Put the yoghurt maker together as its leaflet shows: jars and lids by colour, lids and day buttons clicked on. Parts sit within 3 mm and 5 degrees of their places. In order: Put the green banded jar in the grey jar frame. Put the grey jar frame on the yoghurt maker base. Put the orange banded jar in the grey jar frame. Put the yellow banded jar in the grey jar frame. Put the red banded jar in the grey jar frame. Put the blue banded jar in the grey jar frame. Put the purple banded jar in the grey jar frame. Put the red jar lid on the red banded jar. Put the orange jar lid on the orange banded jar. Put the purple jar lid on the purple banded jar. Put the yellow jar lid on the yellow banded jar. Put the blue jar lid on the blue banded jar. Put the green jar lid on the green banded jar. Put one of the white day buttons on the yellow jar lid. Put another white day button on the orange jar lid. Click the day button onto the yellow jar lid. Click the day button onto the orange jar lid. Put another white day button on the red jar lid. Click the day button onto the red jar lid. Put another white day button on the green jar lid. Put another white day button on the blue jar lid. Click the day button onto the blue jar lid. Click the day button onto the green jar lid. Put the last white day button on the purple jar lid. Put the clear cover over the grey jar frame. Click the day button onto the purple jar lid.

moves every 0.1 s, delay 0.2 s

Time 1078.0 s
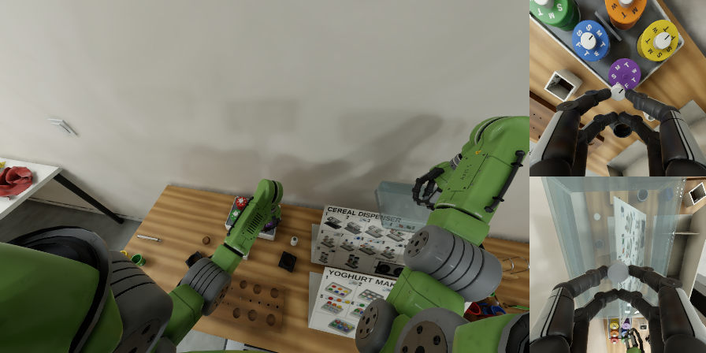C550 R628624328500600500479500402024t518481646i518520646m482506642r482495642e582588272 L504685334500600500587500549017t518517647i518484647m482494643r482509644e464629268

hold
hold
hold
hold
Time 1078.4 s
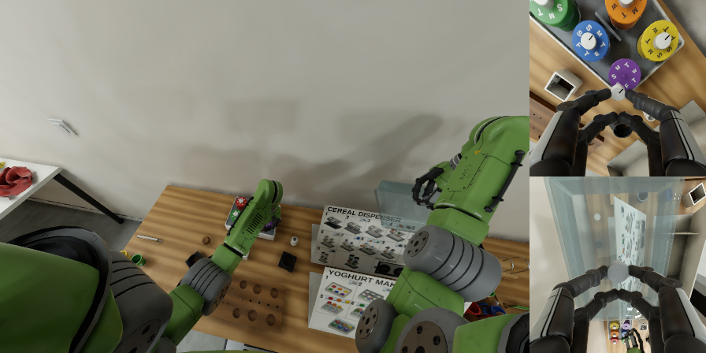C550 R628624328500600500479500402024t518481646i518520646m482506642r482495642e582588272 L504685334500600500587500549017t518517647i518484647m482494643r482509644e464629268

R498498499
R496497500 L497500500
hold
hold
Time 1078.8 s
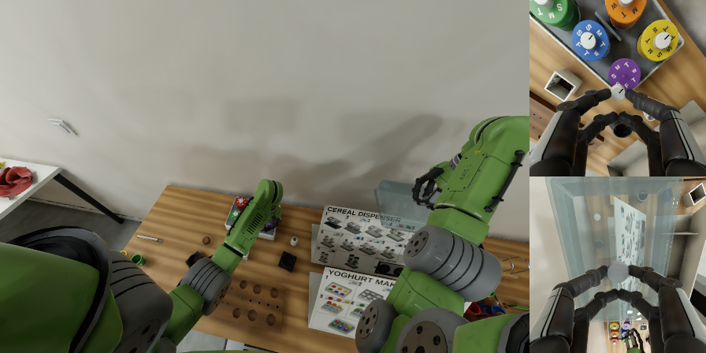C550 R628624328500600500479500402024t518481646i518520646m482506642r482495642e582588272 L504685334500600500587500549017t518517647i518484647m482494643r482509644e464629268

hold
hold
L500501508501504500500
L500504516501508500500
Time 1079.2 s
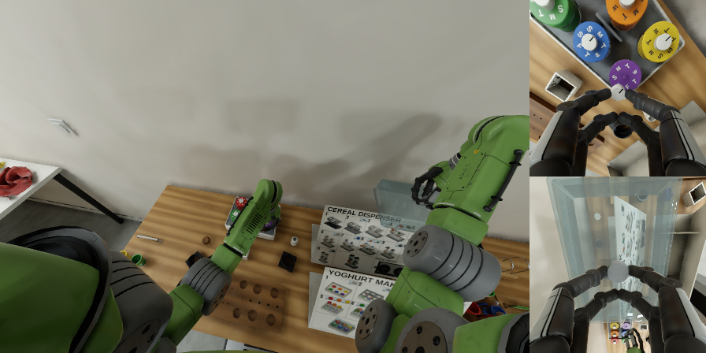C550 R628623328500600500479500402024t518481646i518520646m482506642r482495642e582587272 L504686334500600500587500549017t518517647i518484647m482494643r482509644e464629268

R498498499 L499509513500506500500
L499514505
L499513499
L499509498
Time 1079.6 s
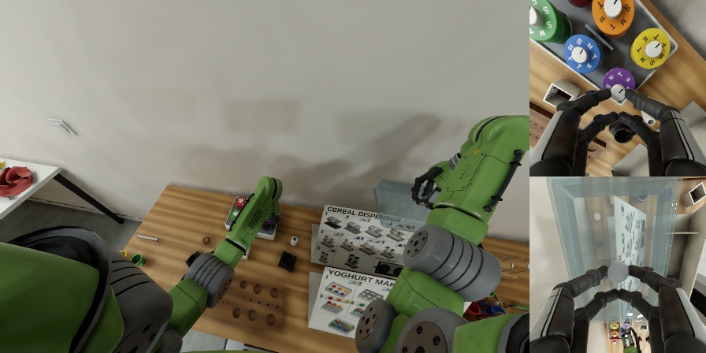C550 R628624328500600500479500402024t518481646i518520646m482506642r482495642e581588272 L504689339500600500590500543017t518517647i518484647m482494643r482509644e466629272

L498505498
L499503499
L499502499
hold
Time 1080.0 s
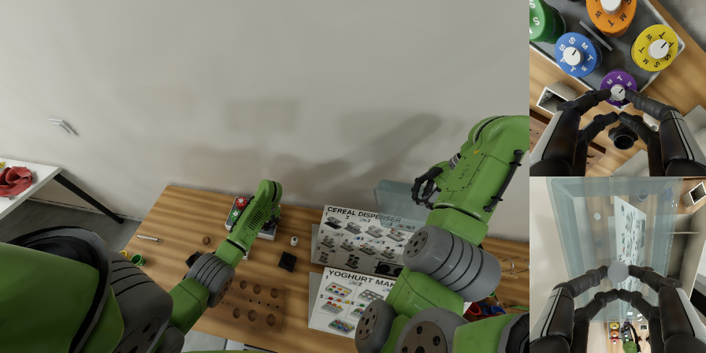C550 R628623328500600500479500402024t518481646i518520646m482506642r482495642e582588272 L504692339500600500590500543017t518517647i518484647m482494643r482509644e466631271

hold
hold
hold
hold
